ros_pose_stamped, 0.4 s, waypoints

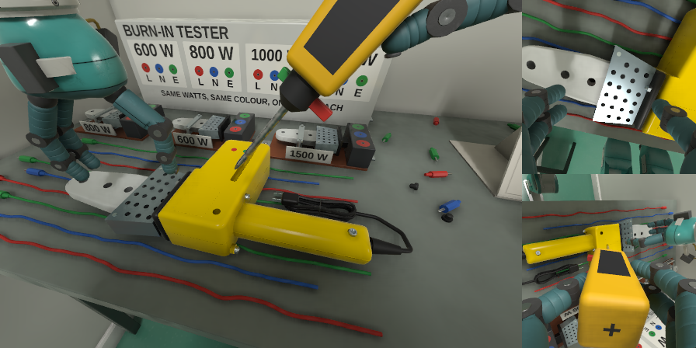R 362 -10 250, -8 59 -80, 8 81 59, 36, tips 0 -26 144, 12 29 146, -12 24 147. L 346 231 96, 3 -1 -100, 23 -97 1, 90, tips 0 54 146, 12 -53 147, -12 -52 147. Base. Head 14 40. Camera 191 20 247, 75 18 -64, 23 -97 0
right_pose: {position: {x: 0.3616, y: -0.0097, z: 0.2503}, orientation: {x: -0.026, y: -0.949, z: -0.310, w: 0.052}}
right_gripper: {position: 0.0359}
right_thumb: {thumb_x: 0.0000, thumb_y: -0.0263, thumb_z: 0.1440}
right_index: {index_x: 0.0115, index_y: 0.0290, index_z: 0.1459}
right_middle: {middle_x: -0.0115, middle_y: 0.0245, middle_z: 0.1466}
left_pose: {position: {x: 0.3464, y: 0.2311, z: 0.0960}, orientation: {x: 0.993, y: 0.117, z: 0.017, w: 0.005}}
left_gripper: {position: 0.0896}
left_thumb: {thumb_x: 0.0000, thumb_y: 0.0541, thumb_z: 0.1456}
left_index: {index_x: 0.0115, index_y: -0.0525, index_z: 0.1467}
left_middle: {middle_x: -0.0115, middle_y: -0.0525, middle_z: 0.1466}
base: {forward: 0.0000, left: 0.0000, turn_left: 0.000}
head: {pan: 0.237, tilt: 0.697}

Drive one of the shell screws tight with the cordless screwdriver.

right_pose: {position: {x: 0.3541, y: 0.0182, z: 0.2649}, orientation: {x: 0.099, y: -0.968, z: -0.230, w: 0.014}}
right_gripper: {position: 0.0209}
right_thumb: {thumb_x: 0.0000, thumb_y: 0.0139, thumb_z: 0.1229}
right_index: {index_x: 0.0115, index_y: -0.0059, index_z: 0.1319}
right_middle: {middle_x: -0.0115, middle_y: -0.0091, middle_z: 0.1315}
left_pose: {position: {x: 0.3403, y: 0.2286, z: 0.0960}, orientation: {x: 1.000, y: 0.003, z: -0.002, w: 0.000}}
left_gripper: {position: 0.0897}
left_thumb: {thumb_x: 0.0000, thumb_y: 0.0544, thumb_z: 0.1460}
left_index: {index_x: 0.0115, index_y: -0.0529, index_z: 0.1467}
left_middle: {middle_x: -0.0115, middle_y: -0.0529, middle_z: 0.1466}
base: {forward: 0.0000, left: -0.0001, turn_left: 0.000}
